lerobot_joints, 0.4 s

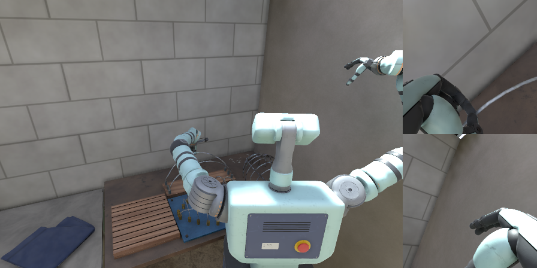R joints 137 98 -60 90 -118 99 -160, 378 -352 687, 62 35 -70, 78 -28 55, 81, tips 13 -10 103, 18 89 104, 3 90 105. L joints 94 47 -100 47 -101 54 -146, 711 298 134, 0 -14 -99, -93 -36 5, 0, tips 14 -33 90, 16 -43 91, 5 -38 52. Torso joints 290. Base. Camera -548 240 827, 92 1 -40, 1 -100 0
{"right_j1.pos": 136.5, "right_j2.pos": 97.7, "right_j3.pos": -59.8, "right_j4.pos": 90.2, "right_j5.pos": -117.8, "right_j6.pos": 99.0, "right_j7.pos": -159.7, "right_grip.pos": 100, "right_thumb_x.pos": 12.6, "right_thumb_y.pos": -10.3, "right_thumb_z.pos": 103.3, "right_index_x.pos": 17.8, "right_index_y.pos": 89.0, "right_index_z.pos": 104.3, "right_middle_x.pos": 3.4, "right_middle_y.pos": 89.7, "right_middle_z.pos": 105.3, "left_j1.pos": 93.7, "left_j2.pos": 46.6, "left_j3.pos": -100.5, "left_j4.pos": 46.8, "left_j5.pos": -100.5, "left_j6.pos": 53.9, "left_j7.pos": -145.6, "left_grip.pos": 0, "left_thumb_x.pos": 14.3, "left_thumb_y.pos": -32.8, "left_thumb_z.pos": 89.9, "left_index_x.pos": 16.1, "left_index_y.pos": -42.7, "left_index_z.pos": 91.4, "left_middle_x.pos": 5.3, "left_middle_y.pos": -38.0, "left_middle_z.pos": 52.4, "t1.pos": 290.0, "forward.pos": 0.0, "left.pos": 0.0, "turn_left.pos": 0.0}

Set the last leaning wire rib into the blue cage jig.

{"right_j1.pos": 136.6, "right_j2.pos": 97.7, "right_j3.pos": -59.7, "right_j4.pos": 90.3, "right_j5.pos": -117.8, "right_j6.pos": 99.1, "right_j7.pos": -159.7, "right_grip.pos": 100, "right_thumb_x.pos": 12.6, "right_thumb_y.pos": -10.3, "right_thumb_z.pos": 103.3, "right_index_x.pos": 17.8, "right_index_y.pos": 89.0, "right_index_z.pos": 104.3, "right_middle_x.pos": 3.4, "right_middle_y.pos": 89.6, "right_middle_z.pos": 105.3, "left_j1.pos": 99.5, "left_j2.pos": 51.4, "left_j3.pos": -101.3, "left_j4.pos": 54.0, "left_j5.pos": -100.4, "left_j6.pos": 60.4, "left_j7.pos": -146.1, "left_grip.pos": 1, "left_thumb_x.pos": 17.7, "left_thumb_y.pos": -50.8, "left_thumb_z.pos": 77.2, "left_index_x.pos": 20.4, "left_index_y.pos": -26.5, "left_index_z.pos": 78.0, "left_middle_x.pos": 5.3, "left_middle_y.pos": -37.6, "left_middle_z.pos": 53.0, "t1.pos": 290.0, "forward.pos": 0.0, "left.pos": 0.0, "turn_left.pos": 0.0}
